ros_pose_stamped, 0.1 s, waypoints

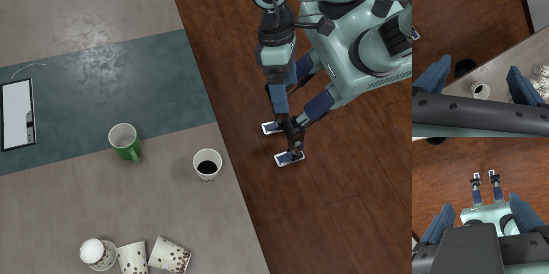R 297 10 1166, 0 0 -100, 0 -100 0, 94. L 351 298 1075, -16 45 -88, 58 76 29, 94. Camera 629 630 1662, -13 -42 -90, -96 28 1
right_pose: {position: {x: 0.2972, y: 0.0101, z: 1.1661}, orientation: {x: -1.000, y: 0.000, z: 0.000, w: 0.000}}
right_gripper: {position: 0.0940}
left_pose: {position: {x: 0.3515, y: 0.2976, z: 1.0753}, orientation: {x: -0.281, y: -0.927, z: -0.199, w: 0.147}}
left_gripper: {position: 0.0940}

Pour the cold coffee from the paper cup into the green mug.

right_pose: {position: {x: 0.2973, y: 0.0101, z: 1.1661}, orientation: {x: -1.000, y: 0.000, z: 0.000, w: 0.000}}
left_pose: {position: {x: 0.3834, y: 0.2845, z: 1.0276}, orientation: {x: -0.383, y: -0.862, z: -0.268, w: 0.197}}
